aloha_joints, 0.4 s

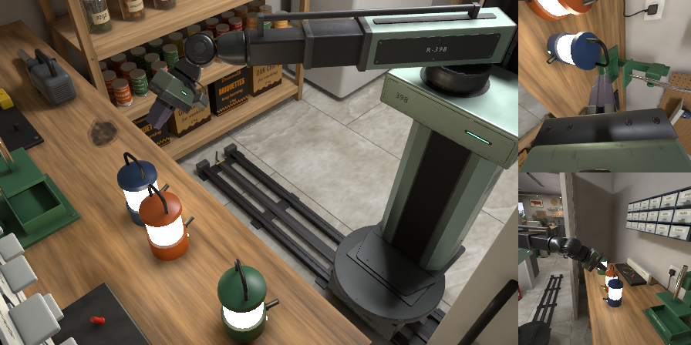R joints 37 102 102 38 -52 -142, 678 -357 1149, 78 2 -62, 62 1 78, 0. Torso joints 793. Camera 1003 357 1751, -46 -52 -72, -75 67 -1
[0.640, 0.102, 0.102, 0.662, -0.907, -2.470, 0.00, 0.793]

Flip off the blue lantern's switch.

[0.640, 0.102, 0.102, 0.663, -0.907, -2.471, 0.00, 0.746]
